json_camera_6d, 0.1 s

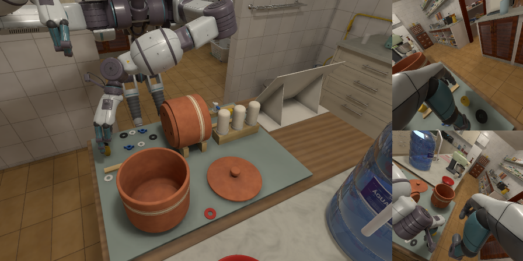R -398 -242 676, -2 77 64, 43 58 -69, 29, tips 24 24 133, 25 92 135, 9 54 93. L -344 28 825, -18 77 62, -9 -64 77, 71, tips 22 5 153, 22 -119 154, 9 -55 93. Base. Camera 656, 2 -77 -64
{"right": {"position": [-0.398, -0.242, 0.676], "rotation": [0.900, -0.262, 0.347, 0.435, 0.581, -0.688], "gripper": 0.029, "thumb": [0.024, 0.024, 0.133], "index": [0.025, 0.092, 0.135], "middle": [0.009, 0.054, 0.093]}, "left": {"position": [-0.344, 0.028, 0.825], "rotation": [-0.980, -0.078, -0.185, -0.094, -0.637, 0.765], "gripper": 0.071, "thumb": [0.022, 0.005, 0.153], "index": [0.022, -0.119, 0.154], "middle": [0.009, -0.055, 0.093]}, "base": [0.000, 0.000, 0.000]}

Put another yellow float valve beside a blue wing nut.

{"right": {"position": [-0.398, -0.243, 0.677], "rotation": [0.900, -0.262, 0.348, 0.435, 0.581, -0.688], "gripper": 0.029, "thumb": [0.024, 0.024, 0.133], "index": [0.025, 0.092, 0.134], "middle": [0.008, 0.054, 0.093]}, "left": {"position": [-0.320, -0.011, 0.833], "rotation": [-0.965, 0.021, -0.260, -0.215, -0.626, 0.750], "gripper": 0.059, "thumb": [0.022, -0.006, 0.153], "index": [0.022, -0.110, 0.154], "middle": [0.009, -0.055, 0.093]}, "base": [0.000, 0.000, 0.000]}
